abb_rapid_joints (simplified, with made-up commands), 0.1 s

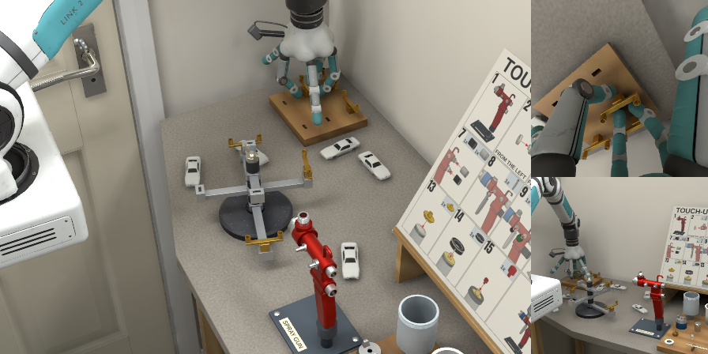R joints -23 59 70 0 51 22, 673 258 35, 0 0 -100, 100 0 0, 26, tips 0 -21 146, 110 -36 132, 12 17 147, -13 17 147, -113 -37 129. Torso joints 759. Base. Camera 68 -989 1030, 28 70 -66, 91 -41 -4
MoveAbsJ [-22.7,59.3,69.7,0.0,50.9,22.4], v10, fine, tool0;
g_MoveTo 26.3;
Set_thumb [0.0,-21.0,146.3];
Set_index [110.3,-35.6,131.6];
Set_middle [12.5,17.0,146.7];
Set_ring [-12.6,17.3,146.6];
Set_little [-112.7,-36.8,129.3];
Set_torso [758.6];
Set_base [0.0,0.0,0.0];

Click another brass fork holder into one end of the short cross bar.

MoveAbsJ [-22.7,59.3,69.7,0.1,50.9,22.4], v10, fine, tool0;
g_MoveTo 26.2;
Set_thumb [0.0,-20.9,146.3];
Set_index [113.7,-36.6,128.1];
Set_middle [12.5,16.9,146.8];
Set_ring [-12.5,17.1,146.6];
Set_little [-111.8,-36.3,130.0];
Set_base [0.0,-0.1,0.0];
